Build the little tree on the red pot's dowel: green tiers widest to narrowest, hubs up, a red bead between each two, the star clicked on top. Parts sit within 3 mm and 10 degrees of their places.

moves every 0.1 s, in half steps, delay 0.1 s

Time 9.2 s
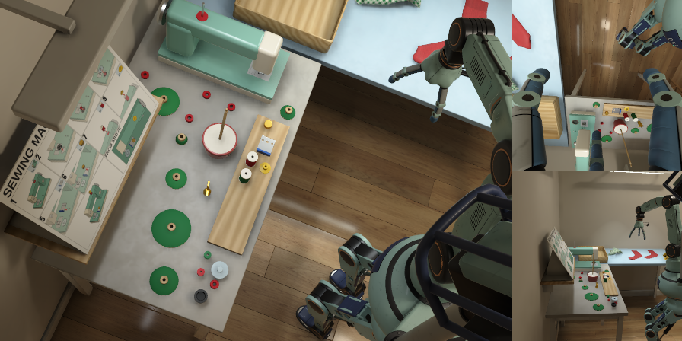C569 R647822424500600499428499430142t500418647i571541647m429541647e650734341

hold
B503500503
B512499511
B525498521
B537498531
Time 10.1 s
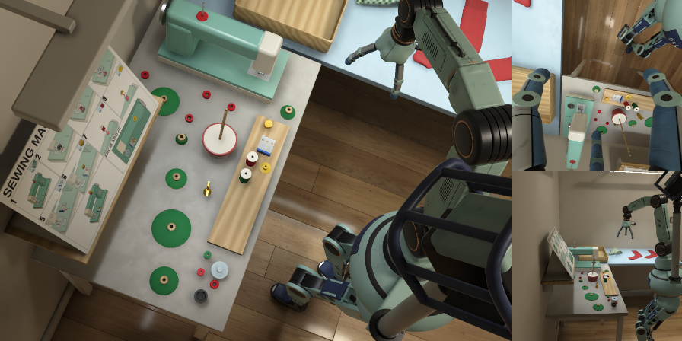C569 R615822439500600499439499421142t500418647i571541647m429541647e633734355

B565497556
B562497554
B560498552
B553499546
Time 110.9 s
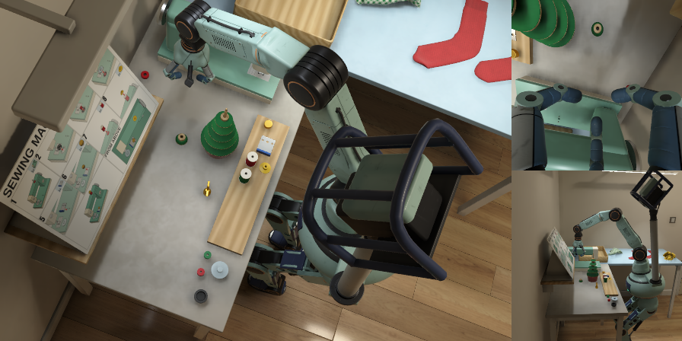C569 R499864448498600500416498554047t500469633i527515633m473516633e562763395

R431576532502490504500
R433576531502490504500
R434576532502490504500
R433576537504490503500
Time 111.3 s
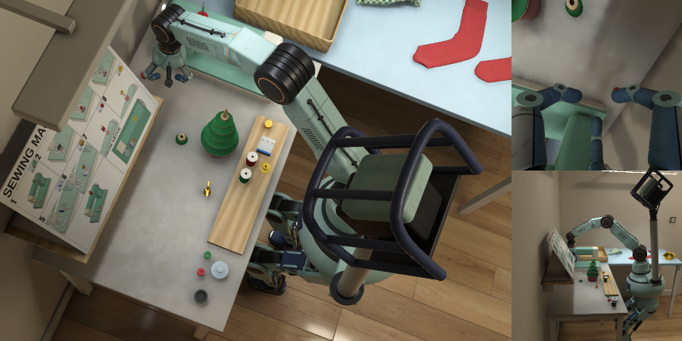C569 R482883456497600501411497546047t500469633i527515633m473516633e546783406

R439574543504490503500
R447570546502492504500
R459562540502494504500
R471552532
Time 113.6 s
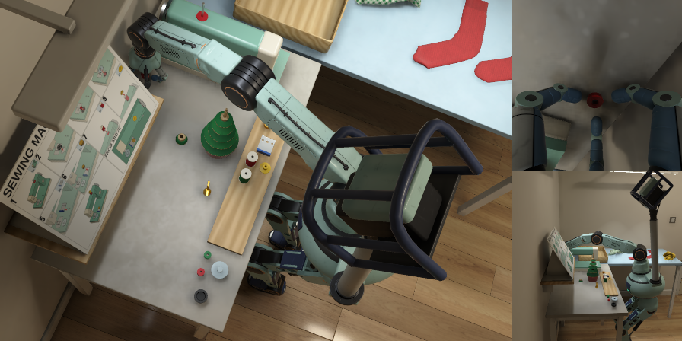C569 R468910468495600502408495539047t500469633i527515633m473516633e534815417

R500510500i496498500m504498500
R500508500t500506500i496498500m504498500
R500506500i496498500m504498500
R500504500t500505500i496498500m504498500
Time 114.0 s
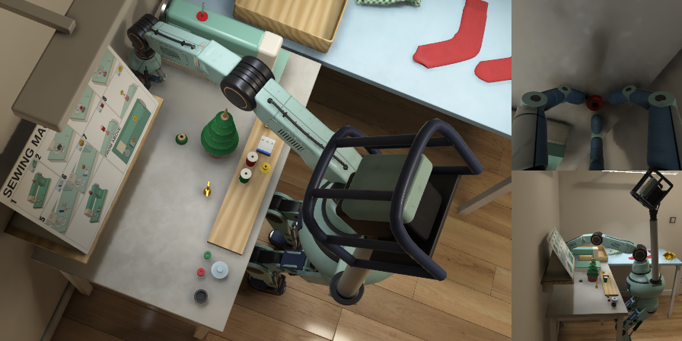C569 R468912468496600502408495539036t500475633i523513633m477513633e534816417

Rt500503500i496498500m504498500
Rt500503500i496498500m504498500
Rt500503500i496498500m504497500
Rt500503500i496498500m504497500
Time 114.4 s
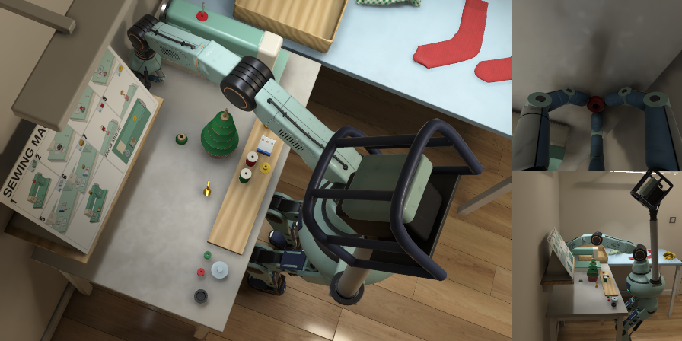C569 R468912468495600502408495539025t500480633i517510633m483510633e534816417

Rt500504500i496497500m504497500
Rt500500499i498499499m502499499
Rt500503497i494497496m506497496
Rt500507494i490494492m510494492
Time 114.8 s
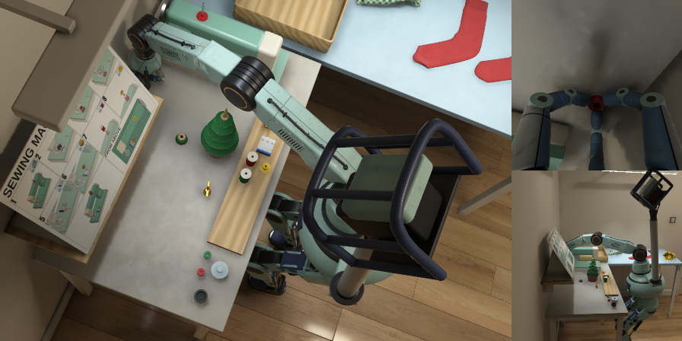C569 R468912468495600502408495539022t500480633i516509633m484509633e534816417

R502492499t500508495i489494492m511494492
R506478495
R517460485
R530444474
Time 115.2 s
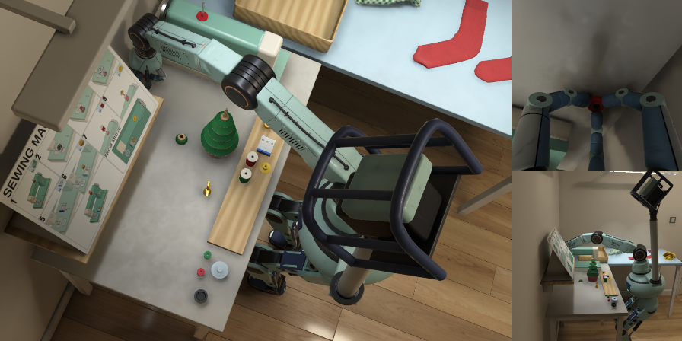C569 R469909468495600502408495539020t500481632i515508631m485508631e534813417

R544434463
R554430456499502498500
R560428450498502496500
R562428450
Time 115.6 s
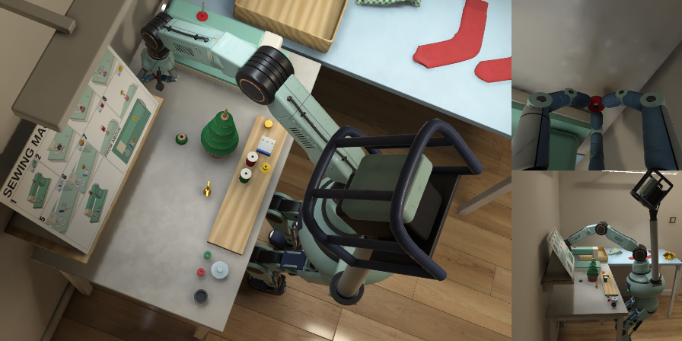C569 R479895459495600503409495540020t500481632i515508631m485508631e541793411

R562430450
R562430450498502496500
R560432450
R560430450
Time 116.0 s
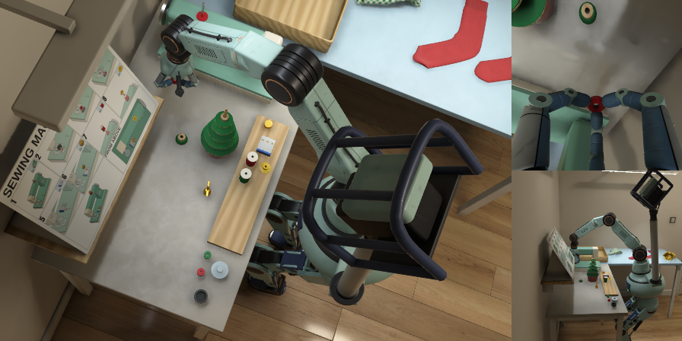C569 R493879448496600502409496541020t500481632i515508631m485508631e552773401

R561430452496500497500
R563428451496502495500
R560428450
R558426450498502496500m509494495
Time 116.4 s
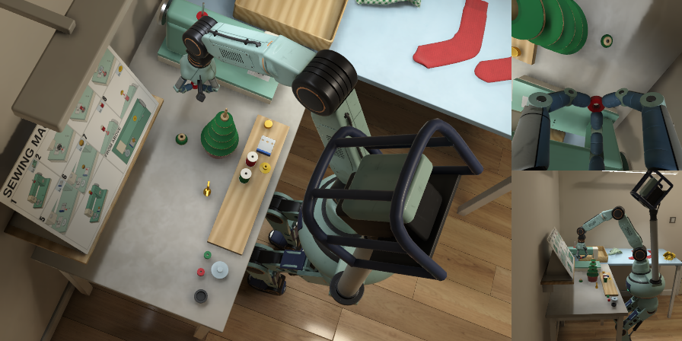C569 R506864438497600501409497542020t500481632i515508631m485508631e565760390

R557428448
R557432443498502496500
R552444441
R541460447498500496500
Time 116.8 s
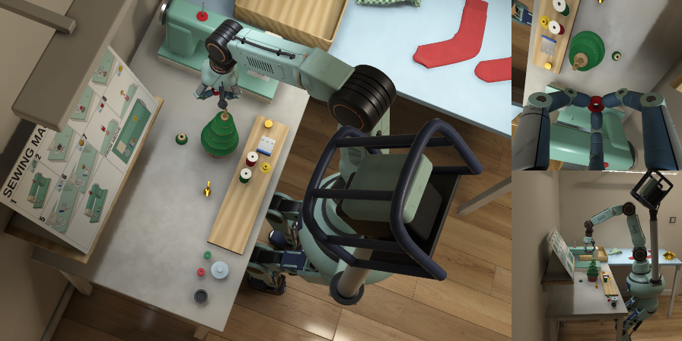C569 R520848424498600501410498543020t500481632i515508631m485508632e584749375

R526474458
R515488472
R506496486
hold
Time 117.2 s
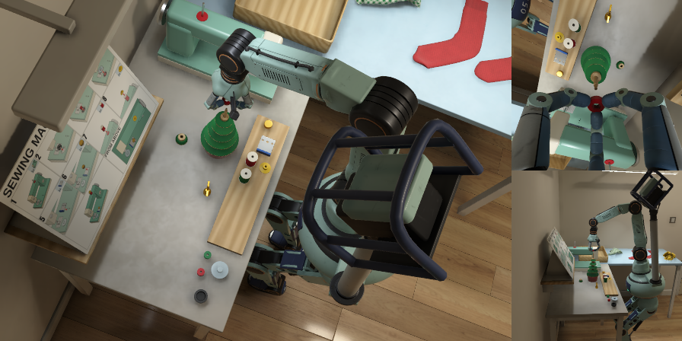C569 R524844418500600501410499543020t500481632i515508631m485508632e589747371

R500498500497500499500
hold
hold
hold
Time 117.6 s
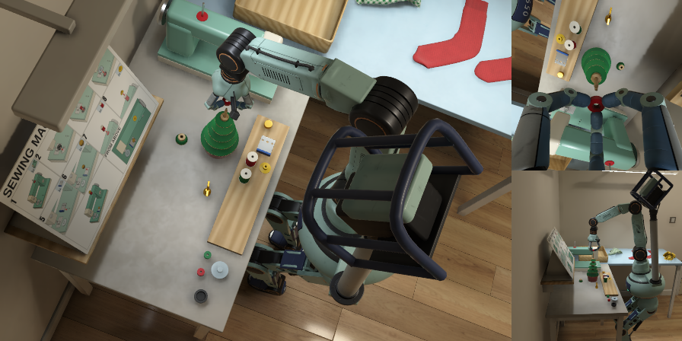C569 R524844418500600500410500543020t500481632i515508631m485508632e589747371

hold
R500502491
R501506484
R500512487
R500518491
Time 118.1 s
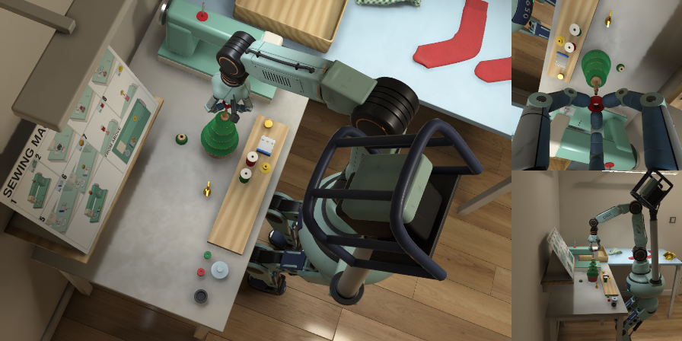C569 R524845415500600500410500543020t500481632i515508631m485508632e590747370

R500520496
R499518498m509494494
R500518500
R500518500
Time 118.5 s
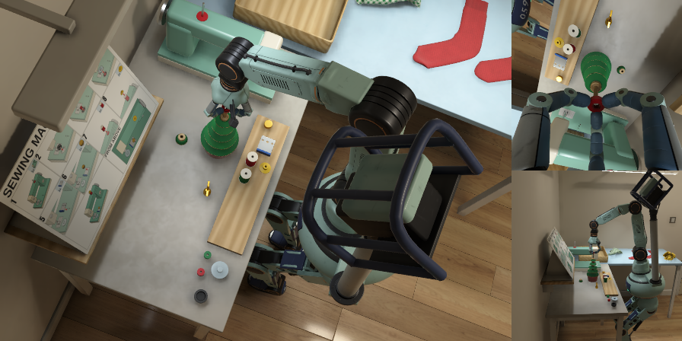C569 R524849415500600500410500543020t500481632i515508631m485508632e589747371

R500522500
R500526500
R500534500
R500536500
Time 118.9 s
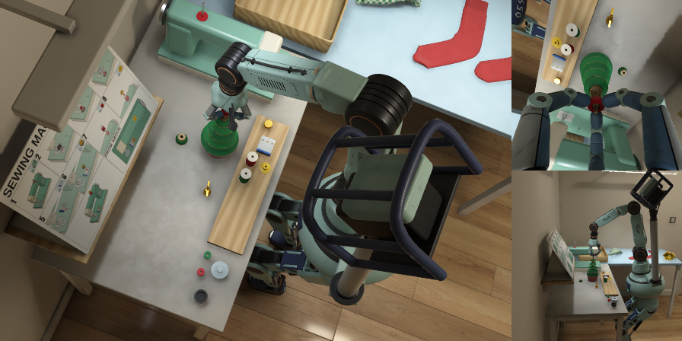C569 R524854415500600500410500543020t500481632i515508631m485508632e587748372

R500528500
R500518500
hold
R500502500
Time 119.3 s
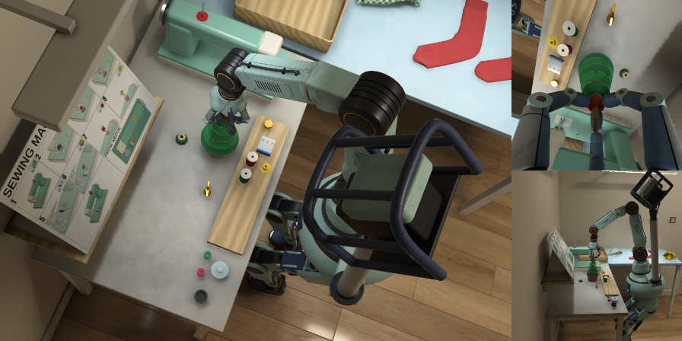C569 R524860415500600500410500543020t500481632i515508631m485508632e584748374

hold
hold
Rt500504498i495497497m505497497
R500498500t500501500i499500500m501500500
Rt500498500i502501500m498501500
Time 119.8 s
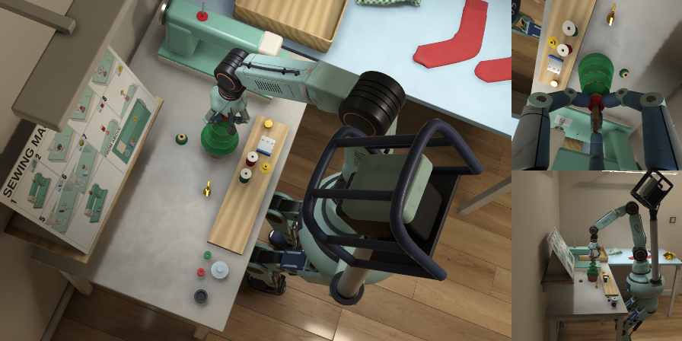C569 R524859415500600500410500543020t500481632i515508632m485508632e584748374

R498498501t500496500i503502500m497502500
R498490501t500489500i509506500m490506500
R500478500t500486501i511507500m489507500
R502458499t500492501i508505501m492505501
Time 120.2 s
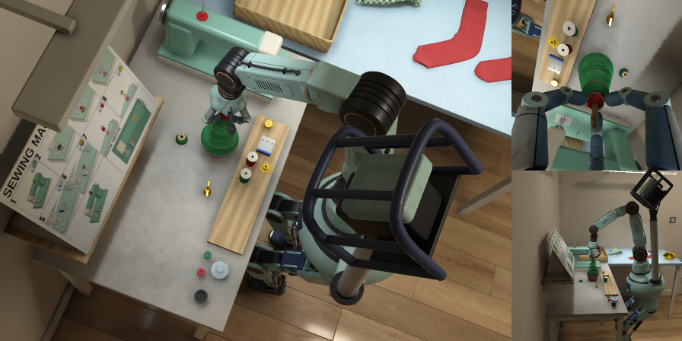C569 R524857415500600500410500543039t500471633i523513632m477513632e585748373

R499442498t500498500
R484444490500506500500
R465464479501510502500
R446502471501516502500
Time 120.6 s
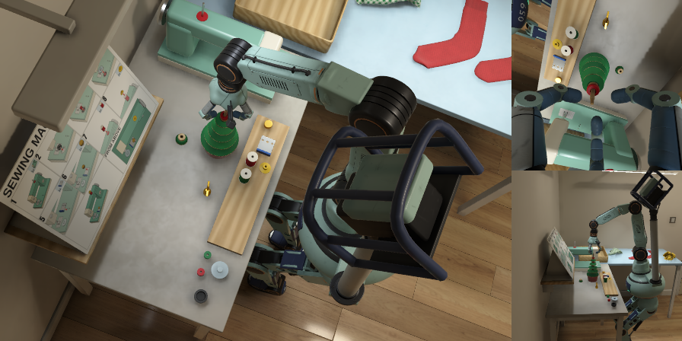C569 R522847413500600500411500545046t500469633i527515633m474515633e589747371

R434536470501520502500
R441568480499524503500
R455586495499528503500
R469596509500528504500
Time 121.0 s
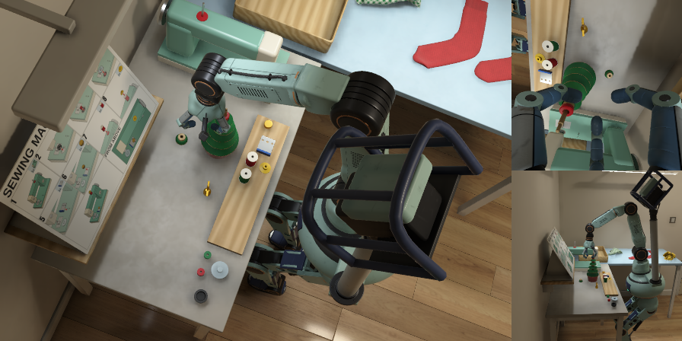C569 R509856408499600501419499559046t500469633i527515633m474515633e580750374

R475600517500528504500
R478598524500528504500
R476598528500528504500
R473592527500526504500
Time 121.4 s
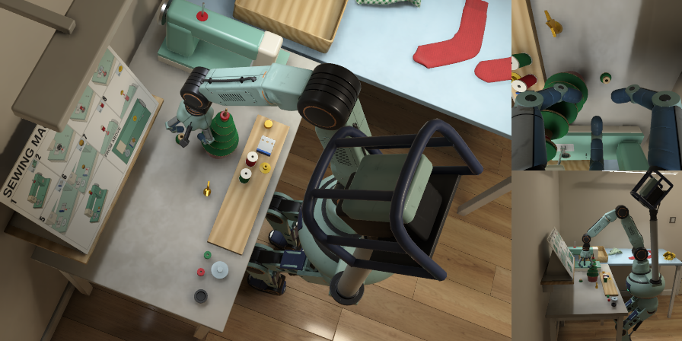C569 R504878412497600501434497575046t500469633i527515633m474515633e566756381

R470590526502524504500
R475578521502518504500
R481562516502514504500
R491542509501508502500
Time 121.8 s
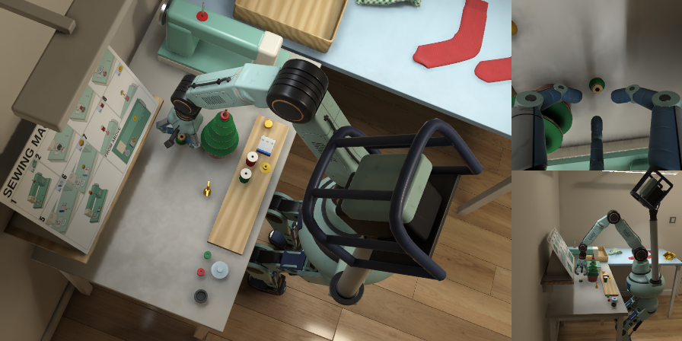C569 R497897417496600502448496585046t500469633i527515633m474515633e551768389

R497526504
R498512501
R500504500
hold
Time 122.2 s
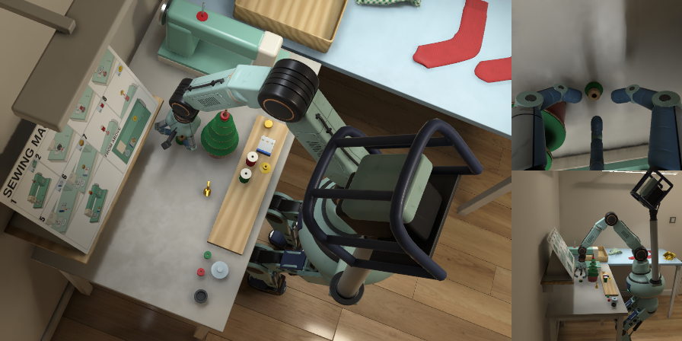C569 R497901417496600502449496586046t500469633i527515633m474515633e549770390

hold
hold
R501512502t500504500i496498500m505497500
R504524503
R504532505t500503500i496497500
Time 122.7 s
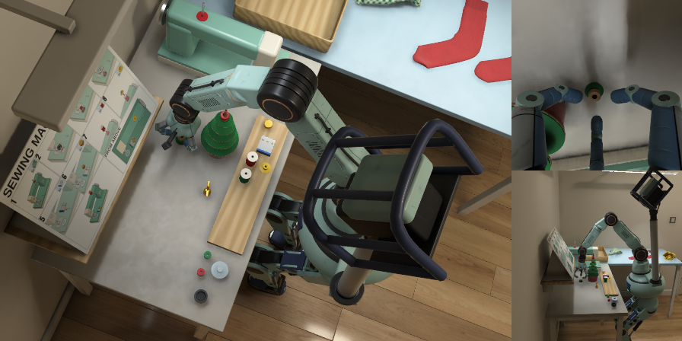C569 R497903418496600503449496586042t500471633i525515633m475514633e548771391

R502532504t500506500i496497500m505497500
R501526502i496497500m505497500
R500514500i495498500
R500506500t500503500i495498500m505497500
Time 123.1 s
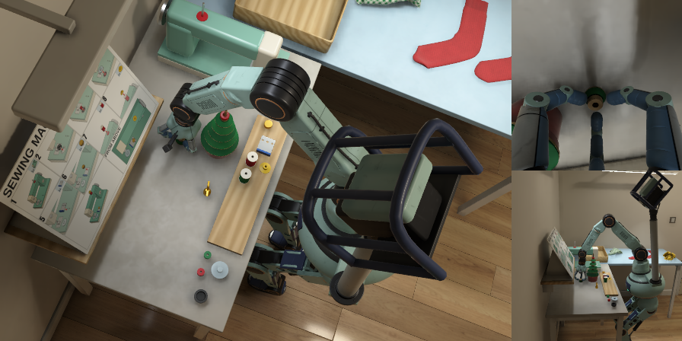C569 R498909418496600503449496586029t500477633i520511633m482511633e545775393

Rt500503500i495498500m505497500
Rt500504500i496497500m505497500
Rt500504500i496497500m505497500
Rt500499500i496497500m501499500
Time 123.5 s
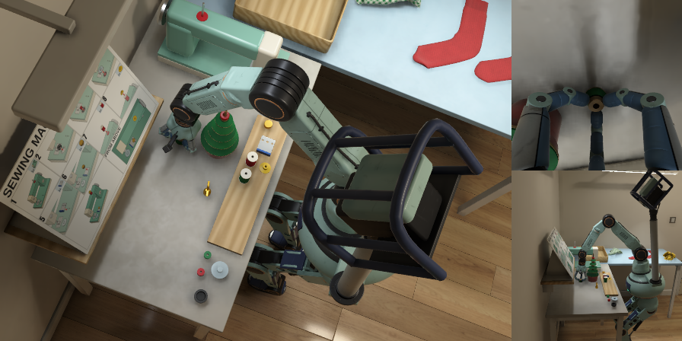C569 R498909418496600503449496586021t500480633i515509633m486508633e545775393

Rt500502497i496498497m505497496
Rt500506496i493496494m509495493
R500500500
R500490500
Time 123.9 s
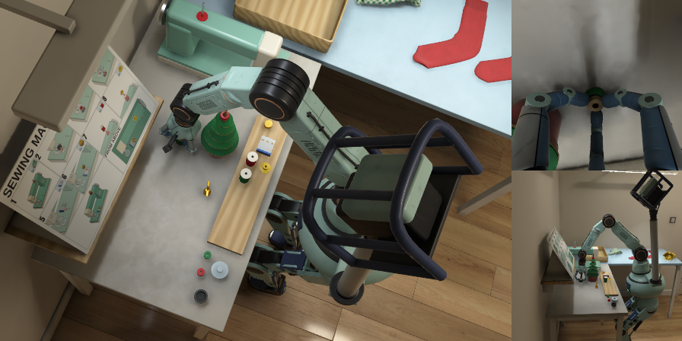C569 R498909418496600503449496586018t500480632i514508632m487507632e545775393

R502478499m506496496
R509456496
R515434495
R522416494499498498500
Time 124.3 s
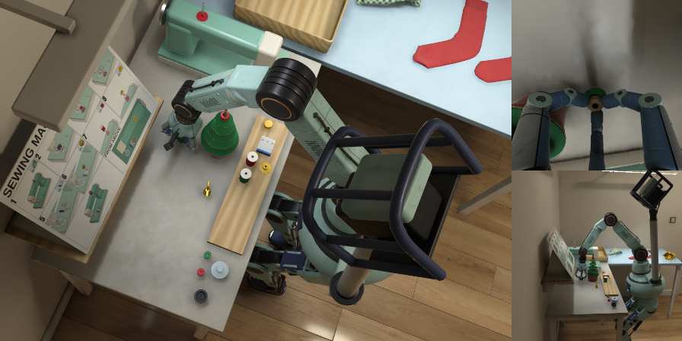C569 R499902418495600503449495586016t500481632i513508632m488507632e548772391

R528402493i494496496
R530400492498498496500t500505497i493495495m507495495
R529400495498498496500t500506496i492495494m508494494
R524398499498498496500t500507496
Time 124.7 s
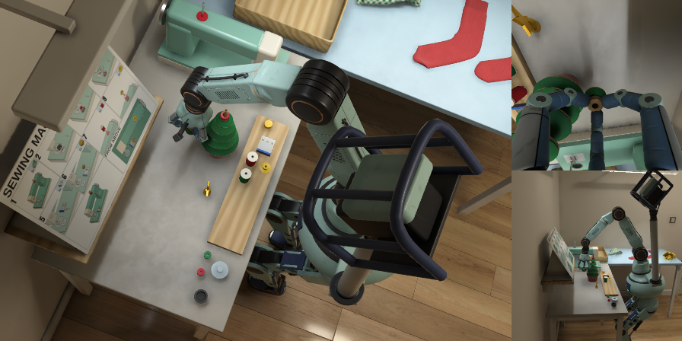C569 R504881416496600502447496585016t500481632i513508632m488507632e561760385

R523396502498498496500
R522396505i492494494
R525398506498500496500
R533402508
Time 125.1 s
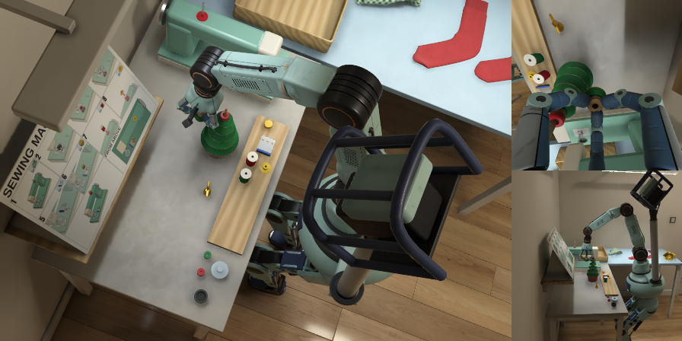C569 R510858417497600501446498584016t500481632i513508632m488507632e575752378

R542410508498500496500
R556432506
R563460501
R549484500
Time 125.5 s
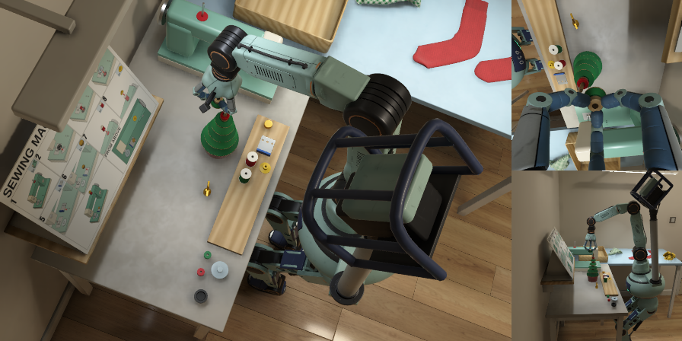C569 R520841418498600500446499584016t500481632i513508632m488507632e587748372

R531498500500500496500
R515502499t500505497i493495495m506494495
Rt500504498i495496496m505495496
R503500501
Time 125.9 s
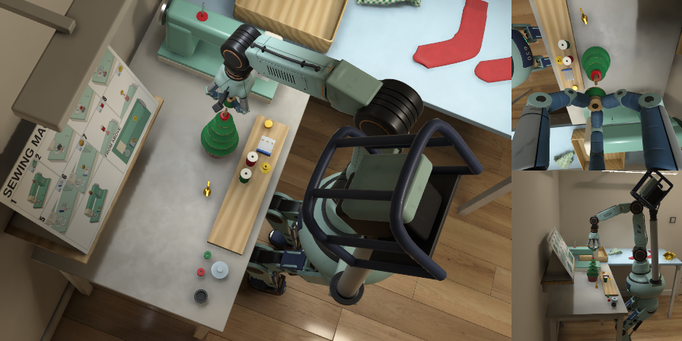C569 R526840418500600500446500584016t500481632i513508632m488507632e592746369

hold
Rm505495496
hold
hold
R493502490
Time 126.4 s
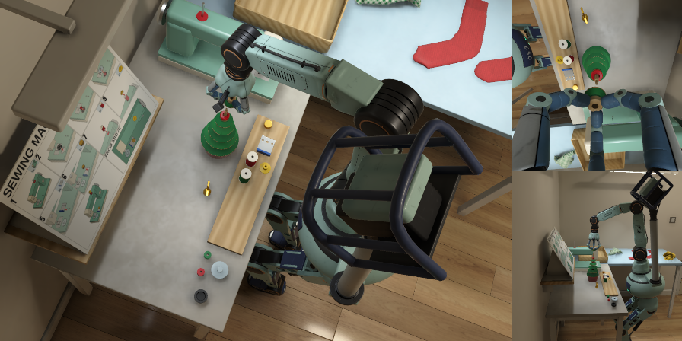C569 R526840418500600500446500584016t500481632i513508631m488507632e592746369

R488506484
R489514486
R494520492
R496522497
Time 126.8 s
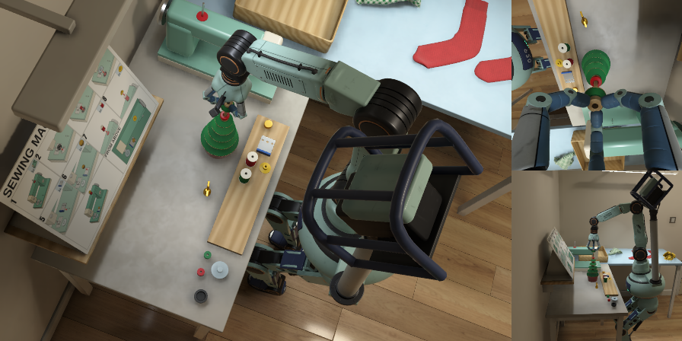C569 R524843415501600500446500584016t500481632i513508631m488507632e591747370

R500522500
R500520500
R500520500
R500526500
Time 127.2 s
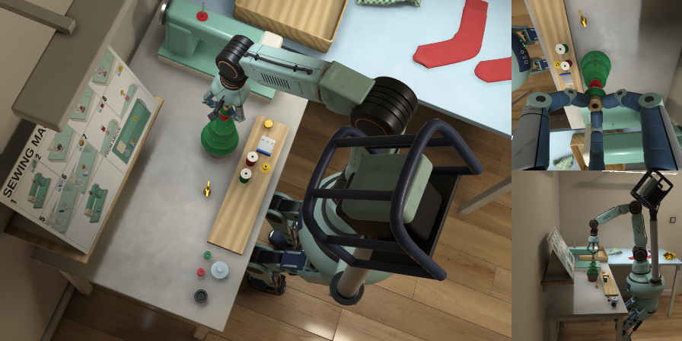C569 R524847415501600500446500584016t500481632i513508631m488507632e589747370

R500532500
R500528500
R500520500
R500510500
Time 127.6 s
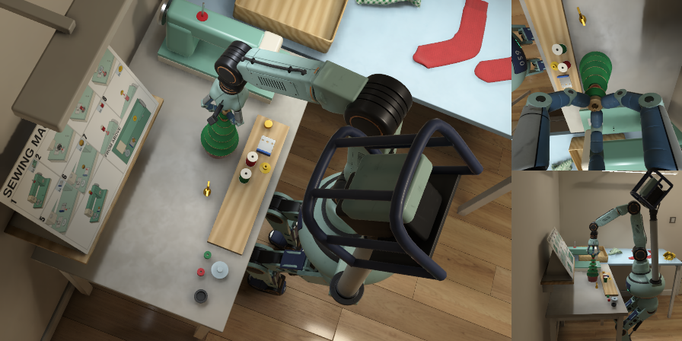C569 R524853415501600500446500584016t500481632i513508631m488507632e587748372

R500504500
hold
hold
R500498500t500503498i496497497m503496497
Rt500501499i499499499m501499499
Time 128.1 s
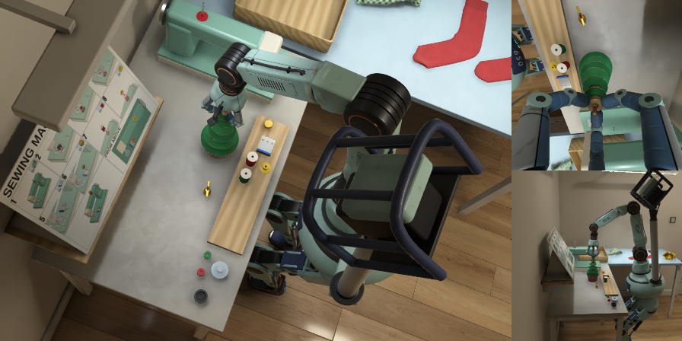C569 R524854415500600500446500584016t500481632i513508631m488507632e587748372

R500498500t500499500i501501500m499501500
R500496500t500497500i503502500m497502500
R500488500t500495500i505503500m496503500
R499478498t500486502i512507500m486508500
